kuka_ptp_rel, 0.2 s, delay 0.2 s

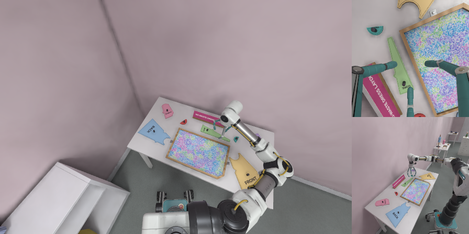R joints 64 60 -52 111 81 -107 -59, 541 -357 151, -1 1 -100, -23 97 1, 74, tips 0 -42 200, 38 22 200, -38 22 200. Torso joints 349. Base. Camera 82 -13 1062, 56 -2 -83, -4 -100 -1

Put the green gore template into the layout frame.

PTP_REL {A1 0.06, A2 -4.41, A3 -1.75, A4 -6.38, A5 -2.43, A6 2.20, A7 -3.89}
GRIP(39.1)
SET_thumb({thumb_x 0.0, thumb_y 2.0, thumb_z 0.1})
SET_index({index_x -6.7, index_y -3.9, index_z 0.1})
SET_middle({middle_x 6.7, middle_y -3.9, middle_z 0.1})
